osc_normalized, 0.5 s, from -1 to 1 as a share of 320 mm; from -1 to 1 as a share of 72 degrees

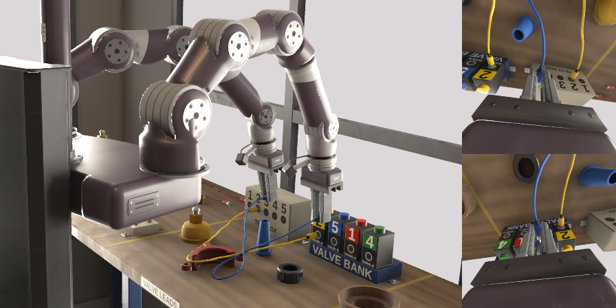R 519 -239 136, 9 -2 -100, 24 97 0, 14. L 563 -52 139, 19 -5 -98, 25 97 0, 14. Base. Camera -790 -1013 631, 76 61 -23, 64 -77 3

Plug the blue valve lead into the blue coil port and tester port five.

[0.042, -0.004, -0.197, 0.011, 0.060, -0.001, 1.00, 0.047, -0.007, -0.196, 0.003, 0.007, 0.001, 1.00, 0.000, 0.000, 0.000]
